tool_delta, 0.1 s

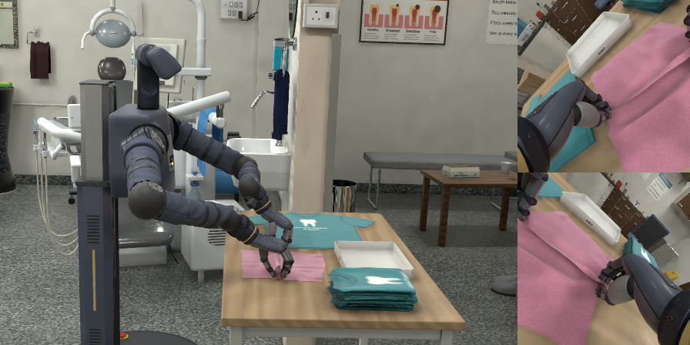R 79 687 1840, 23 97 2, 97 -23 12, 12, tips 15 34 124, 21 62 125, 4 61 125, -12 60 122, -28 63 109. L 90 690 2055, 0 100 0, -99 0 10, 0, tips 16 -41 125, 22 -52 126, 3 -46 124, -13 -47 122, -27 -49 109. Base. Camera 705, 1 21 98, 100 -3 0

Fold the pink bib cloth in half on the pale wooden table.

R500503503500500500493t500503500i500495500m500495500r500494500l500495500 L500500503500500500500t504462479i497523489m502507496l500500500
